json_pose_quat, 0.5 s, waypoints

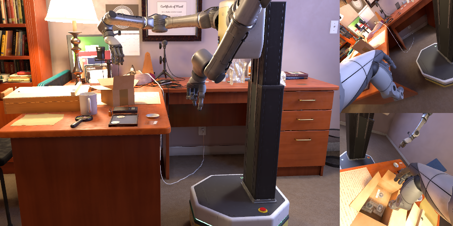R 682 -219 1002, 0 0 -100, -49 87 0, 62, tips 12 12 134, 25 90 136, 6 90 136, -11 90 132. L 299 329 861, 0 0 -100, -17 98 0, 40, tips 13 -12 130, 16 -90 131, 7 -47 80, -11 -43 71. Camera 516 1695 1186, -7 -97 -25, -100 7 0
{"right": {"position": [0.682, -0.219, 1.002], "rotation": [0.002, 0.256, -0.967, -0.001], "gripper": 0.062, "thumb": [0.012, 0.012, 0.134], "index": [0.025, 0.090, 0.136], "middle": [0.006, 0.090, 0.136], "ring": [-0.011, 0.090, 0.132]}, "left": {"position": [0.299, 0.329, 0.861], "rotation": [0.001, -0.087, 0.996, -0.002], "gripper": 0.040, "thumb": [0.013, -0.012, 0.130], "index": [0.016, -0.090, 0.131], "middle": [0.007, -0.047, 0.080], "ring": [-0.011, -0.043, 0.071]}}

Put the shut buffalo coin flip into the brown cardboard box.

{"done": true}
